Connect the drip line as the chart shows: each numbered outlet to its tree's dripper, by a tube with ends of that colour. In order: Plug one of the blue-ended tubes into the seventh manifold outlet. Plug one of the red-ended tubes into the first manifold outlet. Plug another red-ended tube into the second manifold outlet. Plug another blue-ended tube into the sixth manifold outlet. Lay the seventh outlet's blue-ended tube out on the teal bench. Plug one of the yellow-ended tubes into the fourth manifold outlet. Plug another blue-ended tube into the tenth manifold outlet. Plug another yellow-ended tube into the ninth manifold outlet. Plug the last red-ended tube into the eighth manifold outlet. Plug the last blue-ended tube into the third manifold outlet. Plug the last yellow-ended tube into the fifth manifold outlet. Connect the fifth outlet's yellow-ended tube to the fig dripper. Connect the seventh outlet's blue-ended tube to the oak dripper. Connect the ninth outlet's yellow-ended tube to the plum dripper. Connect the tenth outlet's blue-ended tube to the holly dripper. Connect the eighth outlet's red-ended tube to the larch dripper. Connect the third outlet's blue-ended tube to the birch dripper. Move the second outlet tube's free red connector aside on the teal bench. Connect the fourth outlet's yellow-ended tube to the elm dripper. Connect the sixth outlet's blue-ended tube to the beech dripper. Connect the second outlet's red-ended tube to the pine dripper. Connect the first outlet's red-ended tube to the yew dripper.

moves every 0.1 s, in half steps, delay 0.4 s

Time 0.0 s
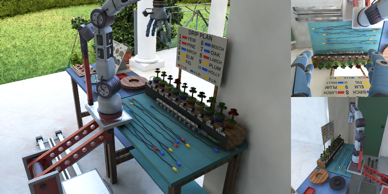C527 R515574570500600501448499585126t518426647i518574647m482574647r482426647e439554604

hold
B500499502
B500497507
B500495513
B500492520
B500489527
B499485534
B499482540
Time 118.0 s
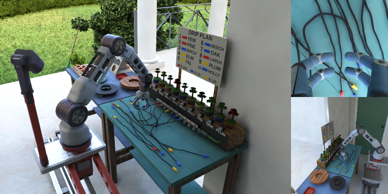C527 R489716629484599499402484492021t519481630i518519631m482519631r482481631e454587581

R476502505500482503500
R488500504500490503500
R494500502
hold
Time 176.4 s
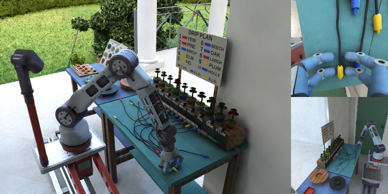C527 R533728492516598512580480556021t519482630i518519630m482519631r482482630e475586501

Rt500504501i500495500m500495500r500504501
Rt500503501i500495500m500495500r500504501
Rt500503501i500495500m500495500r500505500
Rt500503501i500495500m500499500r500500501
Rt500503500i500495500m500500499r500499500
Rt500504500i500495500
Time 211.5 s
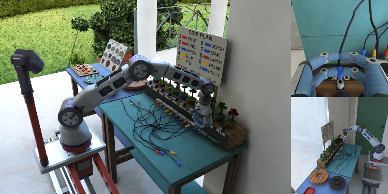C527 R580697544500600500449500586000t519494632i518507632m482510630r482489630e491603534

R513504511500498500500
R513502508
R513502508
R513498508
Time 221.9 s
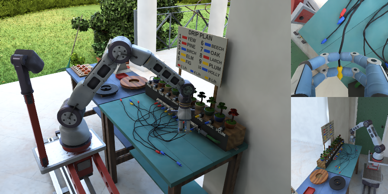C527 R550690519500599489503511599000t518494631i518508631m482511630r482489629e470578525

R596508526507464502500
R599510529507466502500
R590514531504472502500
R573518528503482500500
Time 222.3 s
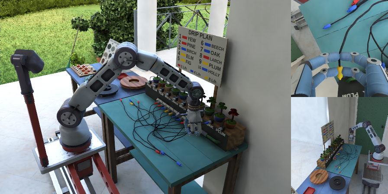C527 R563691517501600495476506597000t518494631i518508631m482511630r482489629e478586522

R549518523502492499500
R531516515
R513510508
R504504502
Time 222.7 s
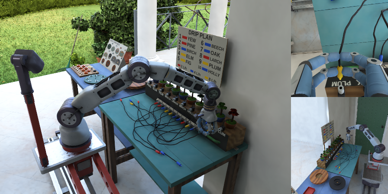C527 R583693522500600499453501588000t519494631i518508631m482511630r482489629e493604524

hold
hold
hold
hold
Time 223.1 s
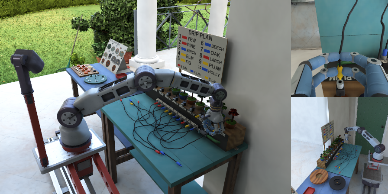C527 R591697526500600500449500586000t519494631i518508631m482511630r482489629e498614525

R508502504500498500500
R513504508
R514506509
R514502509
R514502509
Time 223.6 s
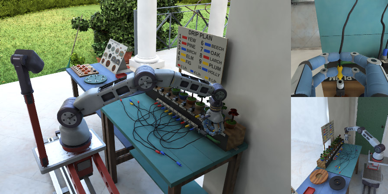C527 R591696526500600500449500586000t519494631i518508631m482511630r482489629e498614525

R513498508m500477484
R513498508
R512498509r500522485
R512496509
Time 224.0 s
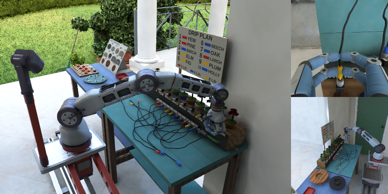C527 R594697527500600500449500586000t519494631i518508631m482511630r482489629e500618526

hold
hold
hold
hold
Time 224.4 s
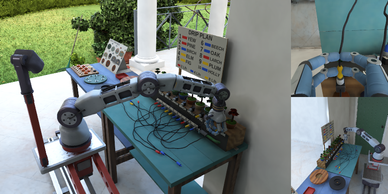C527 R595697528499600500449500586000t519494631i518508631m482511630r482489629e502622527

hold
R501498502
R497498500
hold
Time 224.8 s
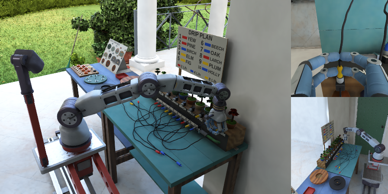C527 R596697529500600500449500586000t519494631i518508631m482511630r482489630e502623527

hold
Rm500478484
Rt500509492i500483488m500484489r500516490
Rt500497497i500498496m500497496r500503497
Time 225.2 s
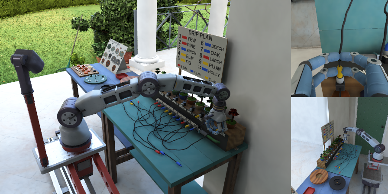C527 R596697529500600500449500586000t519494631i518508631m482511630r482489630e502622527

Rt500489500i500509500m500506500r500494501
Rt500488500i500512500m500508500r500492501
R499498498t500490501i500512501m500509501r500492501
Rt500496501i500506501m500505501r500496501
Rt500499500i500502500m500501500r500499500
R500498500t500501500
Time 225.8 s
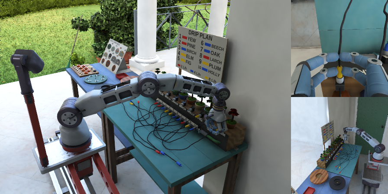C527 R596697529500600500449500586003t519490629i518508629m482512629r482488629e502622527

R499488498
R495474496
R483456490500506500500
R472448486499514498500
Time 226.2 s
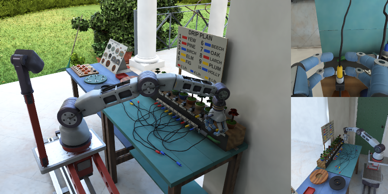C527 R595697529500600500449500586023t519480631i518519630m482519631r482481631e502621527

R464466482496524498500
R459494481497532500500
R455508479497536500500
R455508479494536499500
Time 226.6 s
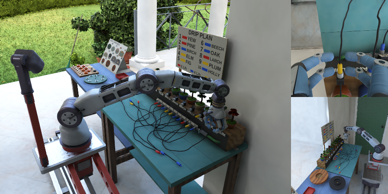C527 R593690527500600500451500587022t519481631i518519630m482519630r482481631e500617526

R456510480494536499500
R457510479494536499500
R456508478496538501500
R456508480496538501500
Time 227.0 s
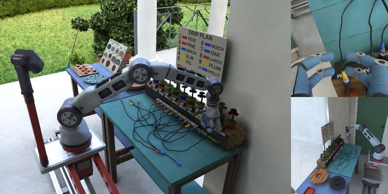C527 R584689523501600497473503596022t519481631i518519630m482519630r482481631e493604525

R457510479496536501500
R457510479496536501500
R457508479496536501500
R456508480494536502500
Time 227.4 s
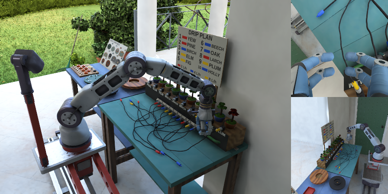C527 R575691518500600493500507600022t519481631i518519630m482519630r482481631e487595524

R457510479494536502500
R457510479495536504500
R457510479497536502500
R457510479497536502500
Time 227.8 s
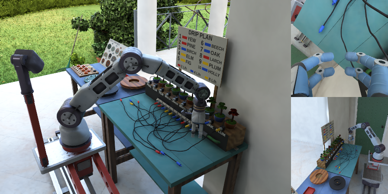C527 R565693514497599490527511596022t519481631i518519630m482519630r482481631e482590523

R456510478495538504500
R457508479495538504500
R457510479496536505500
R457516479498534504500
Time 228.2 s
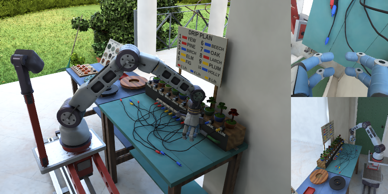C527 R556695510493599488551514585022t519481631i518519630m482519630r482481631e479586521

R461540481498532504500
R468564484498528504500
R481582491500516503500
R492582496498506501500
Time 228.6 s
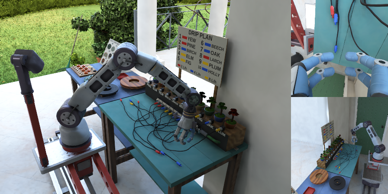C527 R547697505486598487571518568022t519481631i518519630m482519630r482481631e476584519

R500564500
R500540500
R500518500
hold
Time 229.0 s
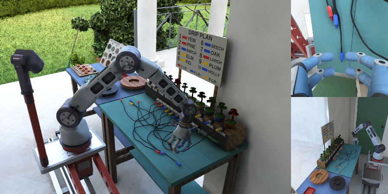C527 R541711503483598489581521555022t519481631i518519630m482519630r482481631e479587517

hold
hold
R499510498
R496522498
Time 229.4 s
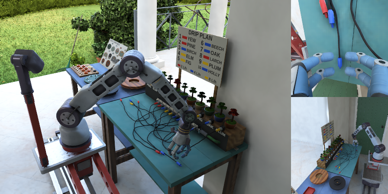C527 R541718503482598488581521554022t519481631i518519630m482519630r482481631e484592517

R495534496
R495538496502498499500
R495536496
R495528496
R497514500
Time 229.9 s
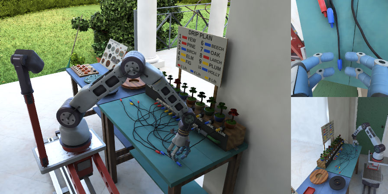C527 R540721502482598488581521555022t519481631i518519630m482519630r482481631e485593517

Ri500500501
hold
Rm500501502
R497504500t500502500i500500502m500500502r500502500
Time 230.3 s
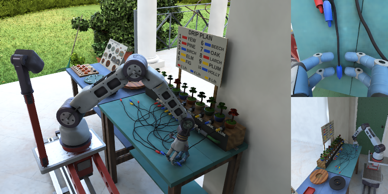C527 R539728502483598489581520555021t519481631i518518629m482518630r482481631e487596516

Rt500505500i500496501m500496501r500505500
hold
Rt500504500i500496501m500496501r500505500
Rt500503500i500496501m500496501r500505500
Rt500503500i500496501m500496501r500505500
Rt500503500i500496501m500495501r500501500
Rt500504500i500495500m500501500
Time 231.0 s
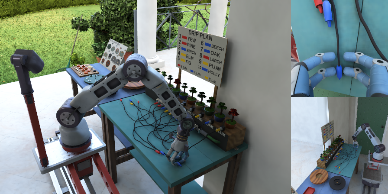C527 R539728502483598489581520555014t519485631i518515630m482515630r482485631e487596516

Rt500504500i500495500r500500499
Rt500504500i500495500
R500504500t500504500i500495500
Rt500505500i500495500
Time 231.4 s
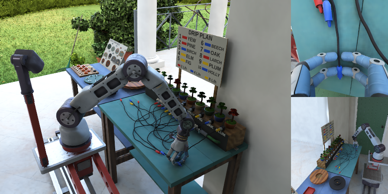C527 R539728502483598489581520555006t519489631i518511631m482512631r482488631e487596516

Rt500501499i500499499
Rt500507494i500490493m500490495r500510495
Rt500513490i500481486m500482489r500518489
Rt500517487i500476481m500477484r500523484
